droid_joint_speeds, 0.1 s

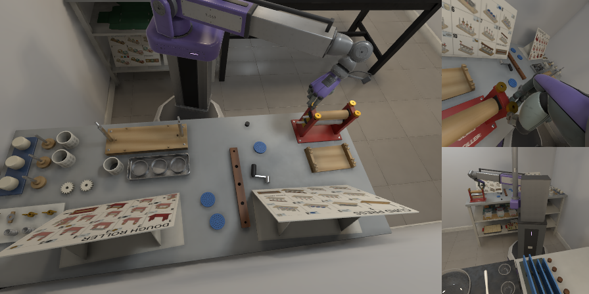R joints -74 93 271 -34 -109 112, 342 660 1037, 1 0 -100, 72 -70 0, 17, tips 13 30 121, 23 62 123, 6 61 123, -8 29 66, -17 30 57. Torso joints 696. Base. Camera 933 317 1705, -44 -1 -90, -16 98 7

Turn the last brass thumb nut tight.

[0.00, 0.00, 0.000, 0.00, 0.00, 0.00, 0.97, 0.001, -0.022, 0.010, 0.002, 0.011, 0.011, 0.000, 0.000, 0.000, 0.000, 0.000, 0.000, 0.000, 0.000, 0.000, 0.000, 0.000, 0.000, 0.00]
